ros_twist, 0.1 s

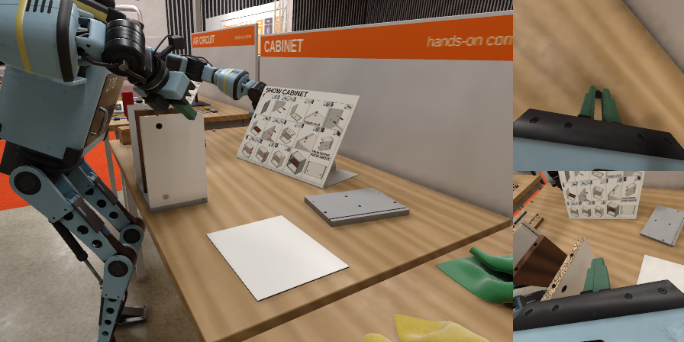R 362 -412 1013, 47 60 -64, 79 -62 1, 0. L 666 295 795, 21 26 -94, 78 -62 0, 13. Base. Camera 396 -1169 1139, 15 93 -33, 99 -15 1

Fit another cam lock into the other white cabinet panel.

right_twist: {linear: {x: 0.000, y: 0.000, z: 0.000}, angular: {x: 0.00, y: 0.00, z: 0.00}}
right_gripper: {position: 0.000}
left_twist: {linear: {x: 0.002, y: 0.000, z: 0.197}, angular: {x: 0.00, y: 0.00, z: 0.00}}
left_gripper: {position: 0.000}
cmd_vel: {linear: {x: 0.000, y: 0.000}, angular: {z: 0.00}}
